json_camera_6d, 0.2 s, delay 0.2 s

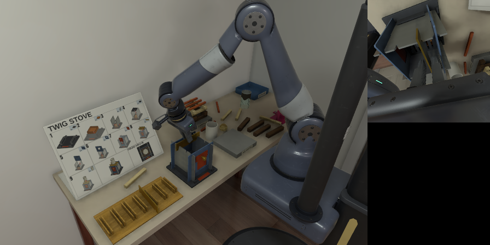R 14 58 1018, 27 66 70, -67 -39 63, 14. Base. Camera 748, -1 -84 -54
{"arm": {"position": [0.014, 0.058, 1.018], "rotation": [-0.692, 0.640, -0.334, -0.668, -0.392, 0.632], "gripper": 0.014}, "base": [0.000, 0.000, 0.000]}

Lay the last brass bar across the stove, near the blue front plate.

{"arm": {"position": [0.008, 0.046, 1.003], "rotation": [-0.681, 0.647, -0.343, -0.681, -0.385, 0.623], "gripper": 0.014}, "base": [0.000, 0.000, 0.000]}
